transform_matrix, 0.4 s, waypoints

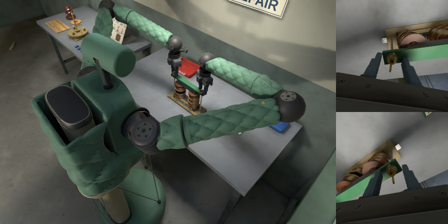R 592 -99 204, 0 0 -100, -33 -94 0, 46. L 588 146 203, 0 0 -100, -34 -94 0, 46. Base. Camera -223 -705 1092, 45 51 -74, 74 -67 -1
right matrix: 0.944 -0.330 -0.003 0.592 -0.330 -0.944 0.002 -0.099 -0.003 -0.001 -1.000 0.204; gripper: 0.046
left matrix: 0.940 -0.341 -0.002 0.588 -0.341 -0.940 -0.003 0.146 -0.001 0.004 -1.000 0.203; gripper: 0.046
base: 0.000 0.000 0.000

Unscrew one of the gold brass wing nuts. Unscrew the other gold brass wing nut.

right matrix: 0.890 -0.455 -0.004 0.560 -0.455 -0.890 0.001 -0.114 -0.004 0.001 -1.000 0.208
left matrix: 0.884 -0.468 0.000 0.620 -0.468 -0.884 0.000 0.160 0.000 0.000 -1.000 0.208
